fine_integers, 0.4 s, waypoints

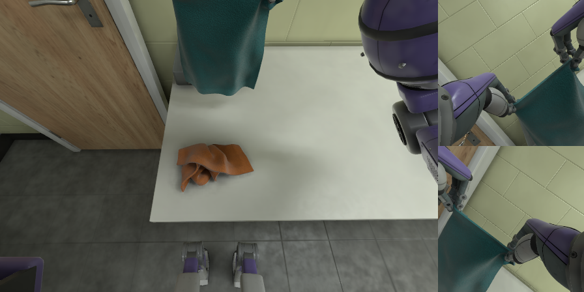R 550 -93 1117, 46 9 -88, 87 16 47, 0, tips 15 38 126, 22 52 126, 5 50 125, -13 47 122. L 549 85 1118, 46 -8 -88, -87 15 -47, 0, tips 15 -44 124, 23 -53 126, 4 -42 123, -13 -47 122. Base. Head 0 62. Camera 164 1 1251, 47 0 -88, 0 -100 0
55000,-9307,111667,17813,21389,5308,0,1470,3849,12566,2173,5169,12609,533,5024,12476,-1282,4740,12183,54871,8497,111800,-17962,21233,-5305,0,1469,-4434,12388,2265,-5278,12643,394,-4244,12301,-1267,-4716,12164,0,0,0,19,10833

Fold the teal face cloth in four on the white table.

55017,-9555,111684,17833,21366,5332,0,2029,8285,10093,1783,2406,11205,489,3827,11885,-1282,4734,12184,54894,8567,111755,-17969,21215,-5267,0,2082,-8179,10042,1733,-2403,11137,547,-3593,11902,-1267,-4710,12164,-892,-2561,8,15,10824
